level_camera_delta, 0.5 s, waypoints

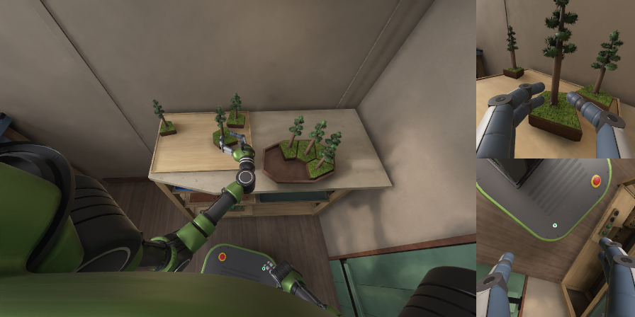R 188 1100 -27, -12 98 16, -57 -20 79, 126, tips 0 -75 146, 12 74 147, -12 74 147. L -46 679 514, -59 7 80, 81 0 59, 33, tips 0 26 145, 12 -25 147, -12 -24 147. Camera 1626, 0 86 51, 100 0 0

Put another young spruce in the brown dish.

R500500500t500500500i500500500m500500500 L477503530500500500501t500500500i500500500m500500500
